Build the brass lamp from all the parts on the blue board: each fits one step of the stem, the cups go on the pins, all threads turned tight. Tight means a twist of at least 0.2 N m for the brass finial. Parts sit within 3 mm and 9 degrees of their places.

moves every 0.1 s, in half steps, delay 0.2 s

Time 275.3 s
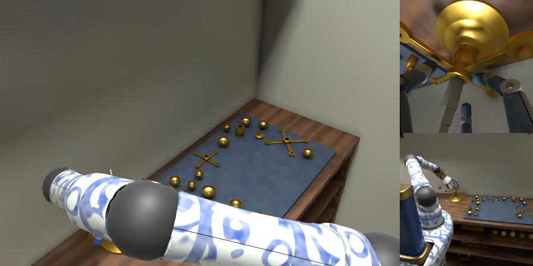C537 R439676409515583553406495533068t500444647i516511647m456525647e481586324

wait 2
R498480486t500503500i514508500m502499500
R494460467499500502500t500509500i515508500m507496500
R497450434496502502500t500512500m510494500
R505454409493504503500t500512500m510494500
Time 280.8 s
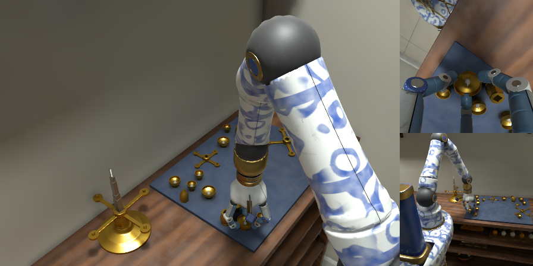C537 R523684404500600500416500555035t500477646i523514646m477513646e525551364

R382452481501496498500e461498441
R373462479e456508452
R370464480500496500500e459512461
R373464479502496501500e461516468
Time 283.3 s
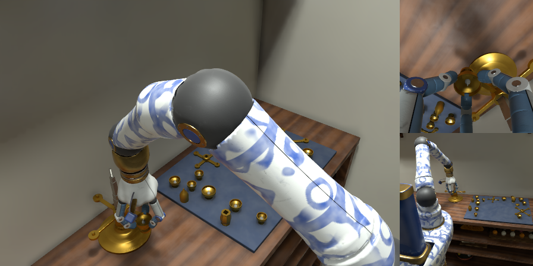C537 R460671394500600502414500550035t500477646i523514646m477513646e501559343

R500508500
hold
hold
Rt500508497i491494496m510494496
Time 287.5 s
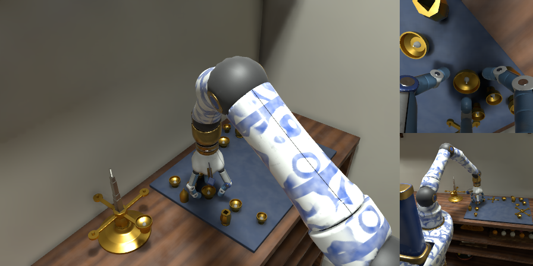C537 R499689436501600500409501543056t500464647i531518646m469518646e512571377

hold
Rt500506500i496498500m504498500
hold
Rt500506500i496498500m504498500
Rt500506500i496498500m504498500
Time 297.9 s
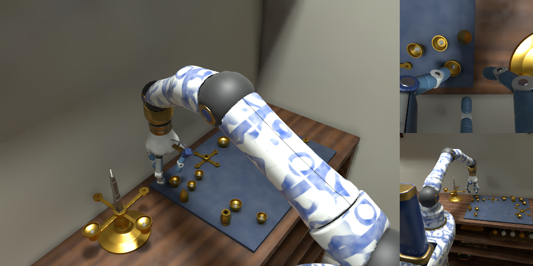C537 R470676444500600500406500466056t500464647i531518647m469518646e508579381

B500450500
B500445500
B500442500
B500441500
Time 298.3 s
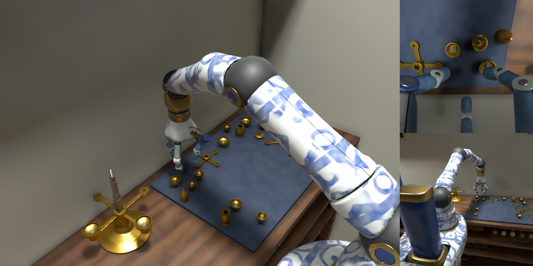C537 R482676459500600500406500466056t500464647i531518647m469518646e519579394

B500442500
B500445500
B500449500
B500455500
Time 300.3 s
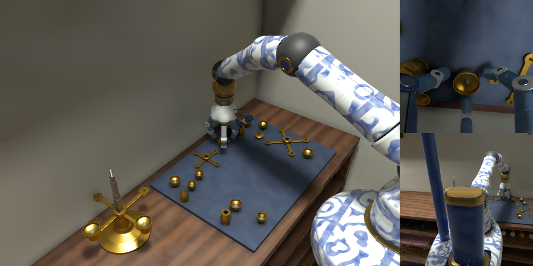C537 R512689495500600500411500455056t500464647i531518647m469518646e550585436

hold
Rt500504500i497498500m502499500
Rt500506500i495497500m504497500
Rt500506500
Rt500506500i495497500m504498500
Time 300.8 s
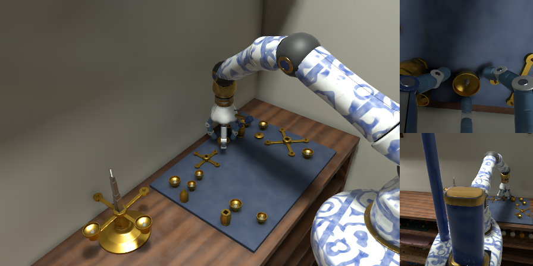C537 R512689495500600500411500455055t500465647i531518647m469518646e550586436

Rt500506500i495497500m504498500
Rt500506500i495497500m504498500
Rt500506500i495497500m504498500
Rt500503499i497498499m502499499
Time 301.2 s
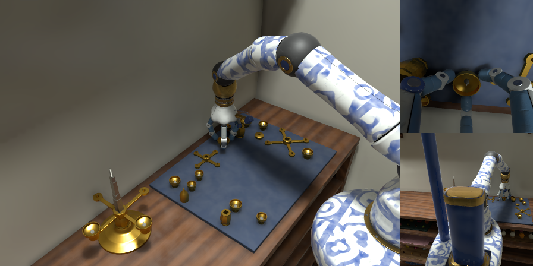C537 R512689495500600500411500455041t500473647i525514647m474515646e550585436

Rt500507497i492495496m508495497
Rt500511495i486492494m513492495
Rt500512495i485492493m514492494
Ri486492494m514492494
hold
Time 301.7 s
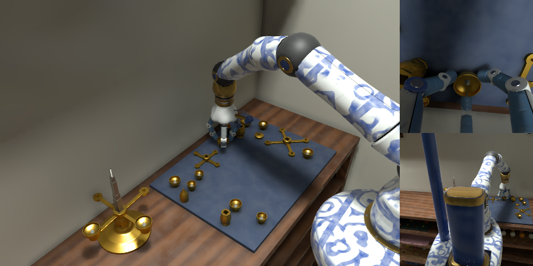C537 R512690495500600500411500455037t500476647i523513647m475514646e550586436

Rt500509496i489492495m512494495
Rt500507497i491494496m510495496
R500494500
R500476500m509495497
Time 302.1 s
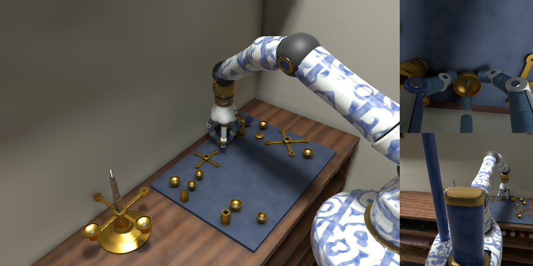C537 R512690495500600500411500455036t500476647i523514647m476514646e550586436

R495454494
R477436469500498500500
R457432446500496500500t500508497i490494496m510494496
R438442422500496500500t500509496i488493495m512494495
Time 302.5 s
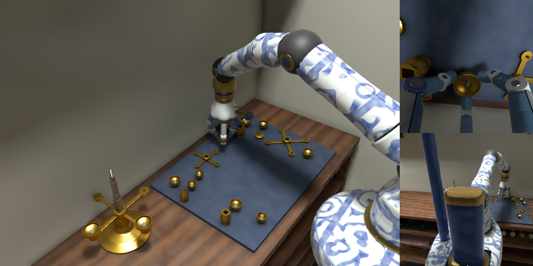C537 R512686495500600500411500455037t500476646i523513647m476514646e550583435

R425458408500494500500t500510496i487492494m513493495
R421470400500492500500t500511496i486492494m514493495
R419474399500492500500e469486439
R421474400500492500500e468492441
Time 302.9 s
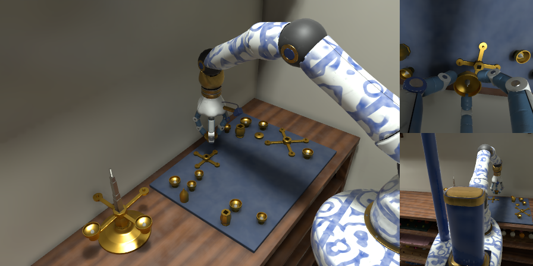C537 R500673480499600501412500452036t500476646i523513646m476514646e547574424

R419474399500492500500t500510496m514492494e470498445
R421474400499492502500e474500450
R420474402499492502500e473508452
R421474400500492500500
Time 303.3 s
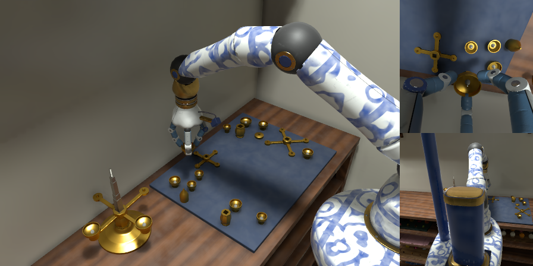C537 R483668458500600501415500447036t500476646i523514646m476514646e541571411

R421478400500492500500
R426488407499494502500
R434500417499494502500
R456518445
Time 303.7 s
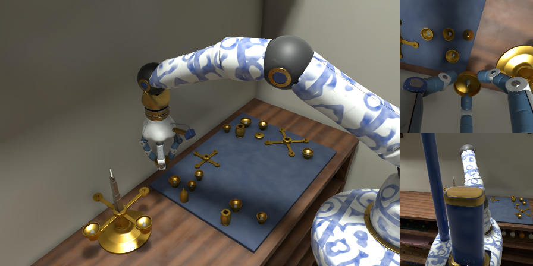C537 R466662438500600502419500442036t500476646i523514646m476514646e535574401

R478530472
R493522493
hold
hold
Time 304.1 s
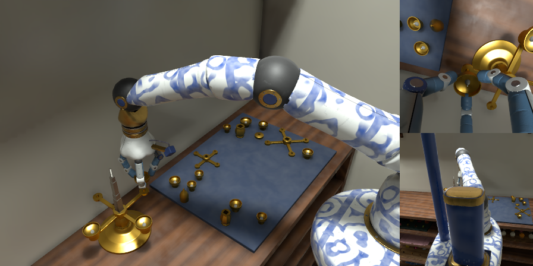C537 R456665425499600501420500440036t500476646i523514646m476514646e530581396

hold
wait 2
R502500501
hold
R502498501
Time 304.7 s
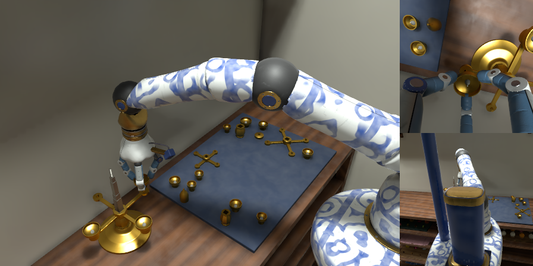C537 R456666425499600501420500440036t500476646i523514646m476514646e530581396

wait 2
R500500500i486491494m514493494
R500504500
R500508503
R500510503
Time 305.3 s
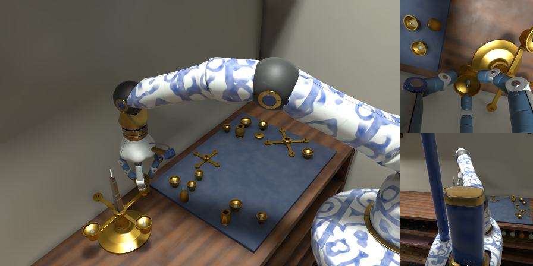C537 R456666425499600501420500440036t500476646i523514646m476514646e530581397

R499508502
R500508500
R500510500
R500510500
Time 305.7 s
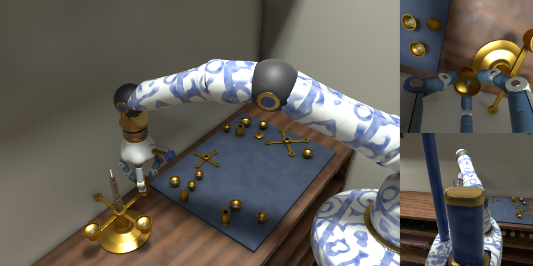C537 R456668425499600501420500440036t500476646i523513646m476514646e529582397

R499508502
R502508501
R502510501
R500510500
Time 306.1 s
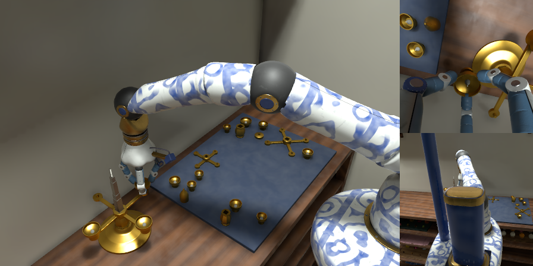C537 R456671426499600501420500440036t500476646i523513646m476514646e529583397

R500508500
hold
hold
hold
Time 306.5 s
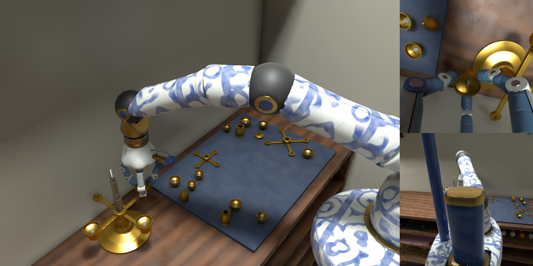C537 R456673426499600501420500440036t500476646i523513646m476514646e528584397

R500502500
Rt500507498i489494496m511495496
Rt500503499i496498499m504498499
Rt500499500i501500500m499500500
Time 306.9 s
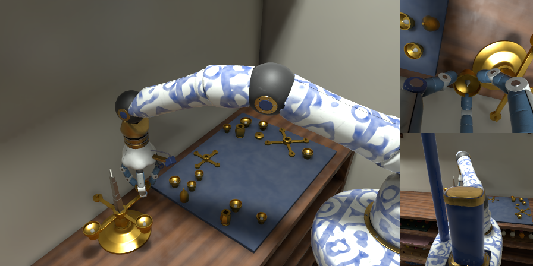C537 R456673426499600501420500440036t500476646i523513646m476514646e528584397

Ri501501500m499501500
Rt500498500i502501500m499501500
Rt500498500i502501500m498501500
Rt500498500i502501500m498501500
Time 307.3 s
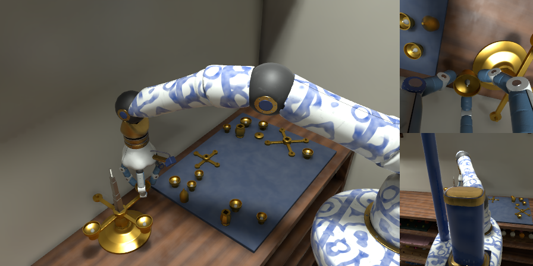C537 R456673426499600501420500440040t500474647i525514647m474515646e528584397

Rt500497500i501501500
Rm500499500
Rm501499500
Rt500499500
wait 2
R502476501t500495500i505502500m496503500
R505452506500502500500
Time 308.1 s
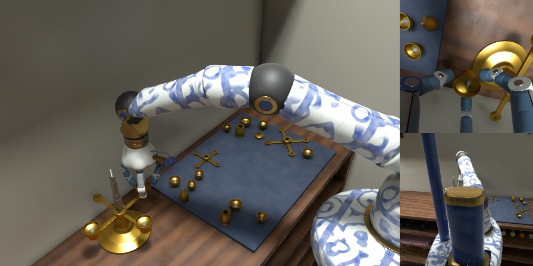C537 R456673426499600501420500440045t500470647i526515647m473515646e528584397

R524446524502508501500i504502500
R546456549503518502500m498501500
R566478573505534503500
R580498588508550503500e533454506
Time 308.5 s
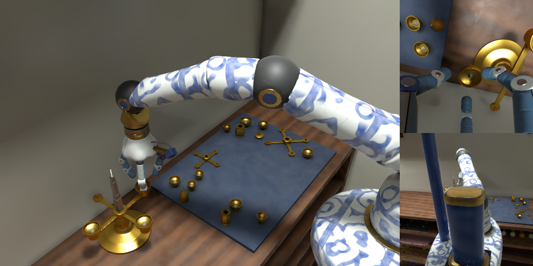C537 R458666428498600502419500442054t500465647i530517647m470518646e531579398

R588510594510562507500e529460503
R588514594510568510500e528466505
R590514595511572512500e523474509
R589516596510574514500
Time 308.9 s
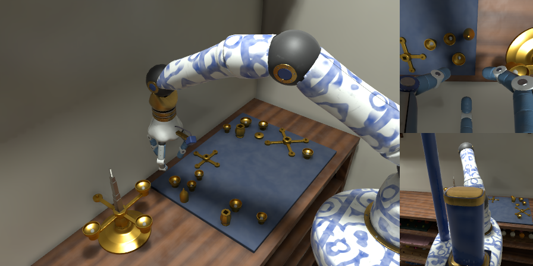C537 R471664443497600506406499466055t500465647i531517647m469518646e538569399

R590516595510576517500
R588516594509578519500
R588514594509576521500
R588516594509572521500
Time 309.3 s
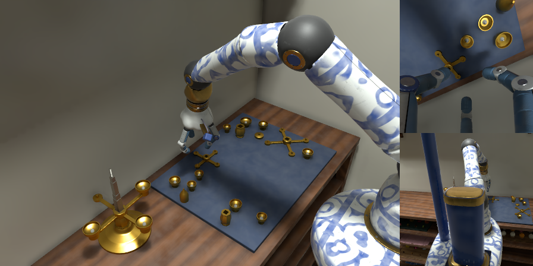C537 R490667463493598516402490519055t500465647i531518647m469518646e543564402

R590516595507568522500
R588516594507564522500
R583516587505556521500e517510546
R574514579505544518500
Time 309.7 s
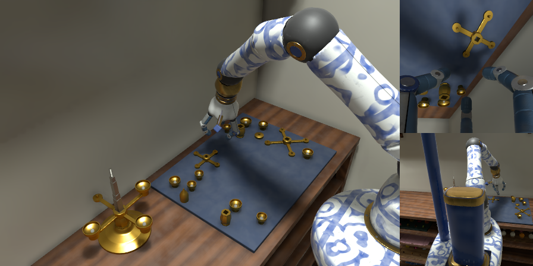C537 R511671486490596528434472570055t500465647i531518647m469518646e547563410

R557510562505530513500
R537506541503518510500
R517502517502508504500
hold
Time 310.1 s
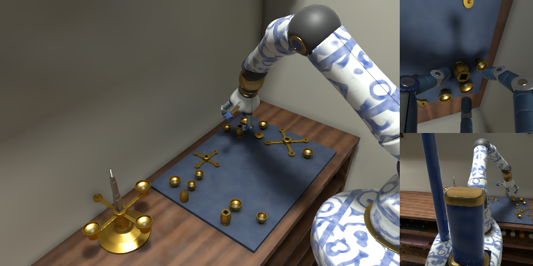C537 R525674502488593534463464586055t500465647i531518647m469518646e551565419

R500500500500500500500
hold
Rt500506501
R500498500t500504501
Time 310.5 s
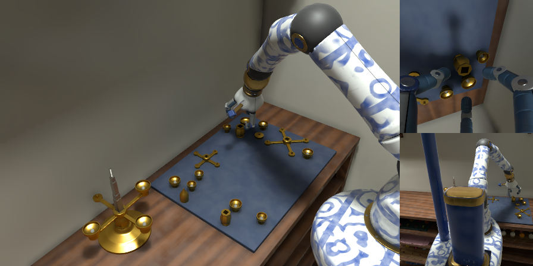C537 R528674505487593536469462587055t500465647i531518647m469518646e552566421

Rt500505501
Rt500506500
Rt500507500
Rt500507499
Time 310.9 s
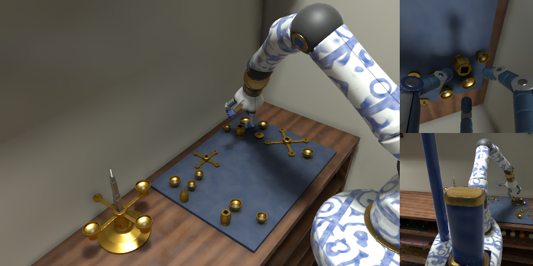C537 R528674505487593535469462587052t500469648i531518647m469518646e552566421

Rt500507499
hold
hold
hold
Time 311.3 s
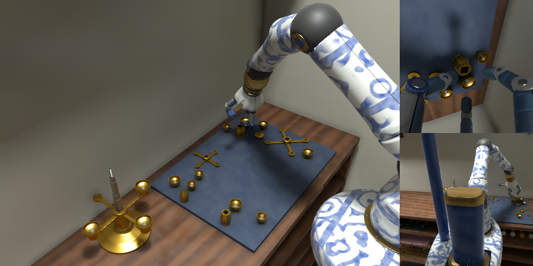C537 R528674505487593535469462587046t500478647i531518647m469518646e552566421

R500524500
R501548498
R498562499
R500560497
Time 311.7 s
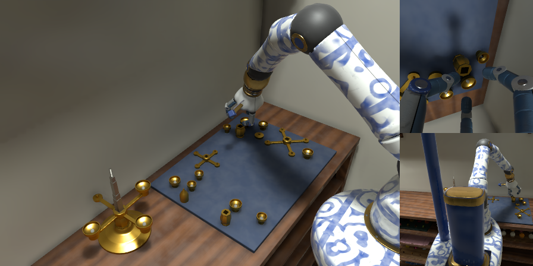C537 R528676505487593536469462587044t500481647i531518647m469518646e552566422

R501550498500502500500
R500536500
R500518500
hold
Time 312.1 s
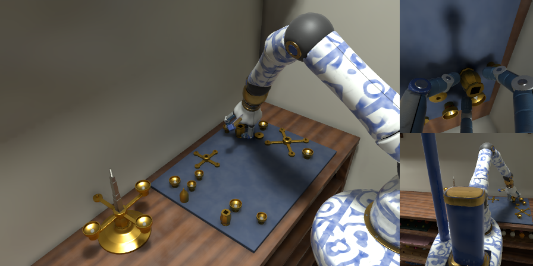C537 R528688505488593535469463587044t500481647i531518647m469518646e551573427

hold
hold
Ri491495500m508495501
Ri494497502m506496502
Ri494497502m506496502
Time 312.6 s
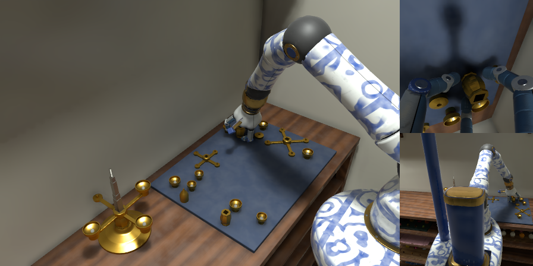C537 R528691505488593535470463588044t500481647i531518647m469518646e551574428

Ri494497502m506496502
Ri494496501m506497501
Ri493496501m506497501
Ri493496500m507497501
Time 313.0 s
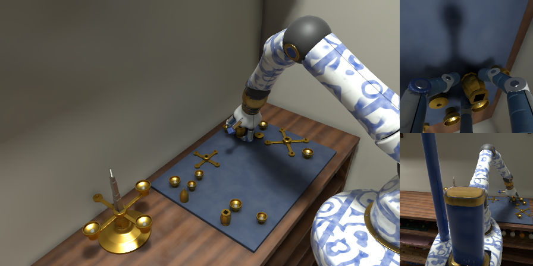C537 R528691505488593535470463588034t500481647i524514649m475514649e551574428

Ri492497500m507498501
Ri490496499m509498500
Rm511498498
hold
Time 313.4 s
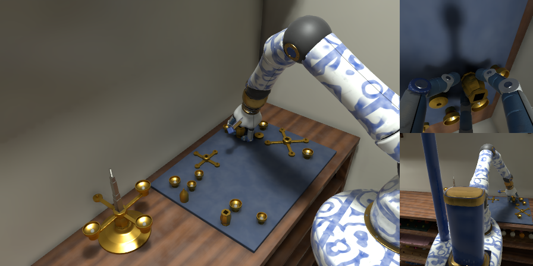C537 R528690505488593536470462588031t500481647i522512651m476512652e551574428

hold
R500480500
R496456495
R482432477500498500500
R463420455
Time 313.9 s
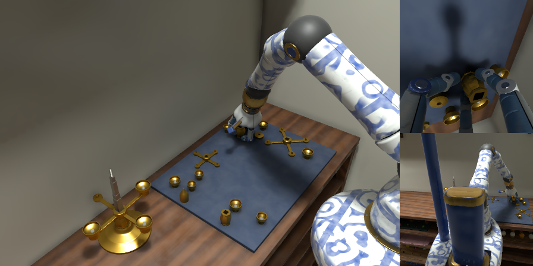C537 R528690505488593536470462588030t500481647i522511652m477512653e551573427

R444424434500498500500
R433438421500496500500
R426446414e472478407
R424448410500496500500e473484406
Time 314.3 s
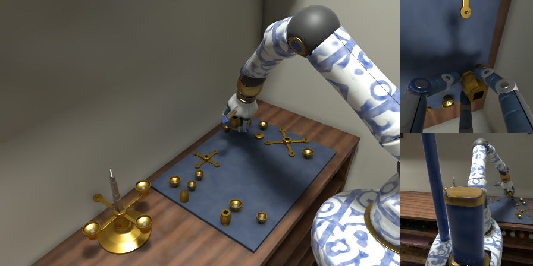C537 R521674496487593535468462587030t500481647i522509652m477512653e549564415

R421448408500494500500e483486410
R422450409500494500500e490490417
R424450410500494500500e494492422
R424450410501494498500e495496428
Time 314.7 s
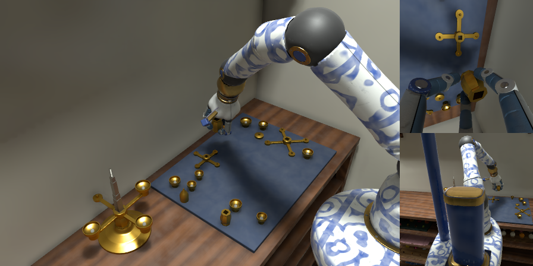C537 R506663478486593535465462586030t500481647i522509652m477512653e545559396

R424450410501494498500e497500432
R424452410500494500500e498502437
R424452410500494500500
R424450410500494500500
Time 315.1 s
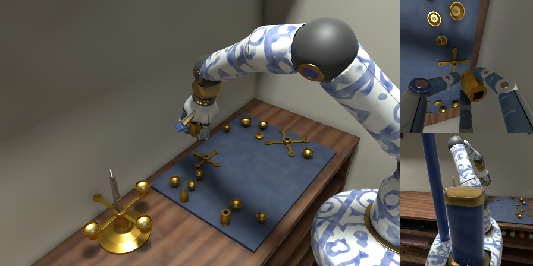C537 R490653459485593535461462584030t500481647i522509652m477512653e544558380

R424450410500494500500
R425450408500494500500
R424452410500494500500
R424452410
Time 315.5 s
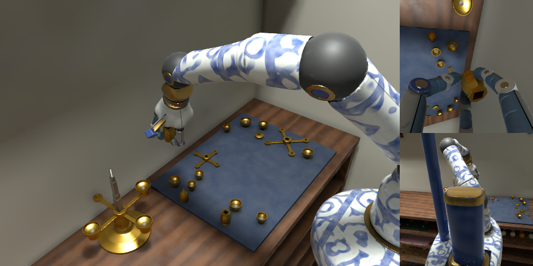C537 R473642440484593534458462582030t500481647i522509652m477512653e544560369

R424452410499496502500
R426454411499494502500
R431466417
R440484429500496500500e467548494
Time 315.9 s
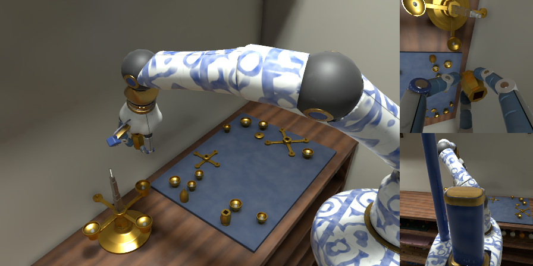C537 R457632420483593534455462581030t500481647i522509652m477512653e540564363

R460508452
R478522475
R493518493
hold
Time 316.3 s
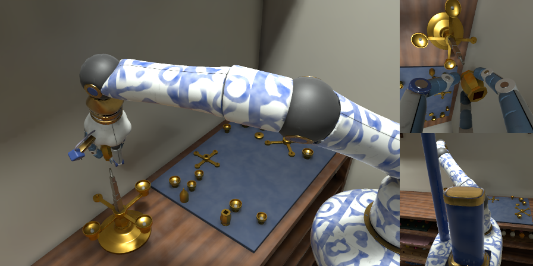C537 R445629405482593533453462580030t500481647i522509652m477512653e534573362

hold
hold
R502504501499506504500
R503514502497512508500
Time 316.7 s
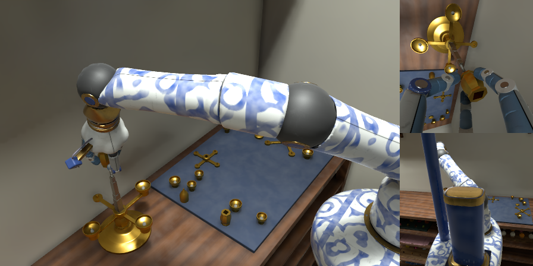C537 R444631404482593533453462580030t500481647i522509652m477512653e534574361

R503532502498510506500
R502550504498506503500
R500564500
R500566500
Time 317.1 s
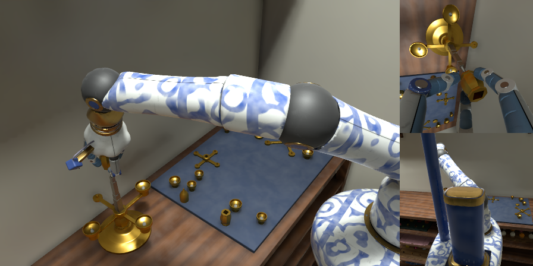C537 R444635405480592533459462583030t500481647i522509652m477512653e534574360

R501556498502500501500
R501546498
R500536500
R502530501
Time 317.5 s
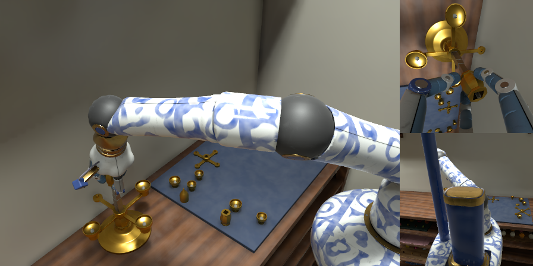C537 R444648405480592533460462583030t500481647i522509652m477512653e533578358

R502518501
hold
hold
hold
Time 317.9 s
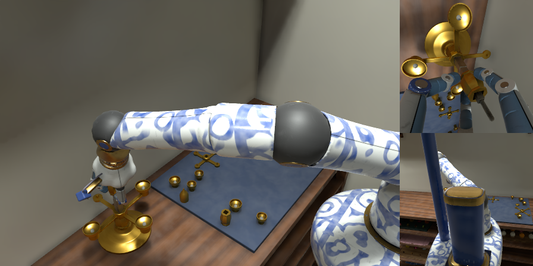C537 R444655405480592533460462583030t500481647i522509652m477512653e532580357

R500500500
R500504500498502499500
R500506500
R500508500
R500510500
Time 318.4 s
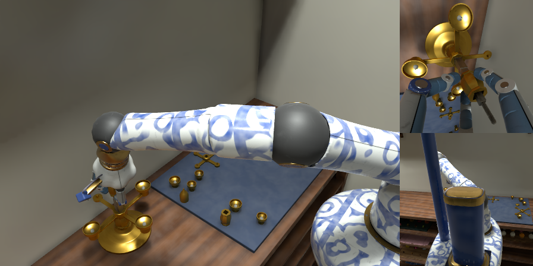C537 R444656405481593533461462584030t500481647i522509652m477512653e531580357

R502510501
R502510501
R501508498
R501510498
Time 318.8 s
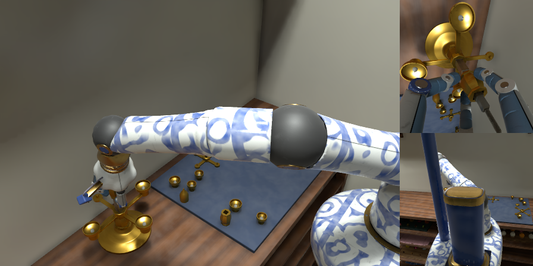C537 R444658405481593533461462584030t500481647i522509652m477512653e531581358

R500510500
R500510500
R500508500
R500508500
